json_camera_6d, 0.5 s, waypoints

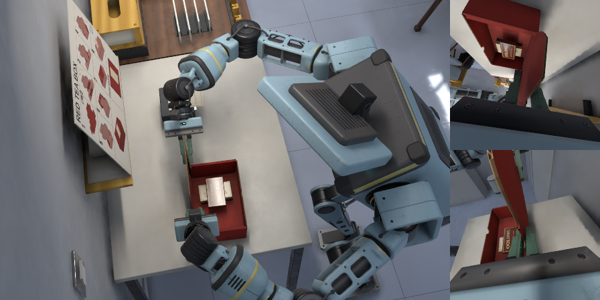R -110 29 1733, 13 99 3, -99 13 -6, 6. L -83 174 1622, -10 -29 95, -99 13 -7, 22. Base. Camera 2468, -5 -51 -86
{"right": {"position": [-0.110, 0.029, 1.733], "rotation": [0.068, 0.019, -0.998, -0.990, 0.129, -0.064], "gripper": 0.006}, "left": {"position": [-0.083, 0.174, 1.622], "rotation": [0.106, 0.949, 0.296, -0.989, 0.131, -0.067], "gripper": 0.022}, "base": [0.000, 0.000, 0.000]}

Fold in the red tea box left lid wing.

{"right": {"position": [-0.109, 0.029, 1.733], "rotation": [0.066, 0.018, -0.998, -0.990, 0.129, -0.063], "gripper": 0.000}, "left": {"position": [-0.087, 0.254, 1.572], "rotation": [0.096, 0.907, 0.410, -0.988, 0.137, -0.070], "gripper": 0.022}, "base": [0.000, 0.000, 0.000]}
